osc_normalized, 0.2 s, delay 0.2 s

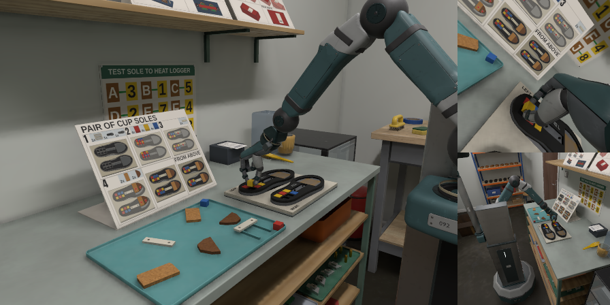R 59 -573 60, -4 0 -100, 2 -100 0, 7, tips 15 32 124, 16 63 125, 6 45 63. Base. Camera 889 53 422, -73 -64 -25, -66 75 0

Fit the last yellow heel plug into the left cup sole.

[0.000, 0.009, -0.011, -0.022, -0.032, -0.047, 1.00, 0.000, 0.000, 0.000, 0.000, 0.000, 0.000, 0.000, 0.000, 0.000, 0.000, 0.000, 0.000]
